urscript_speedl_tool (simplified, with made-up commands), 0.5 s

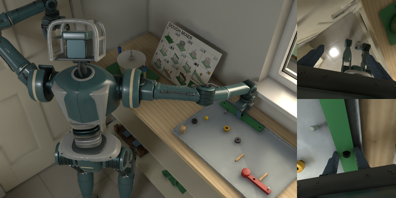R 495 1360 1169, 1 100 -1, 74 0 67, 40. L -478 1026 1414, 0 100 0, 100 0 -9, 110. Base. Camera 2203, -1 73 69, 100 1 0

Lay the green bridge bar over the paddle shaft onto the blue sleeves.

right: speedl(in_tool([0.062, -0.039, -0.161, 0.00, 0.00, 0.00]), a=5)
right: rq_move(255)
left: speedl(in_tool([0.000, 0.000, 0.000, 0.00, 0.00, 0.00]), a=5)
left: rq_move(0)
set_base([0.001, 0.000, 0.000])
